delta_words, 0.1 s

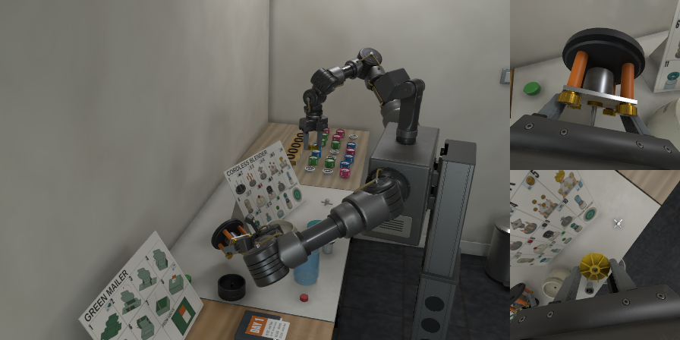R 237 770 1924, 0 100 0, 89 0 46, 53. L -66 997 1519, -62 54 57, 74 17 65, 84. Base. Camera 1092, 0 42 91, 100 0 0

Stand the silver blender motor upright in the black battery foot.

R right 1 close 5 L left 6 up 15 away 8 tipnear 8 cw 10 tipleft 5 close 10 B500500500
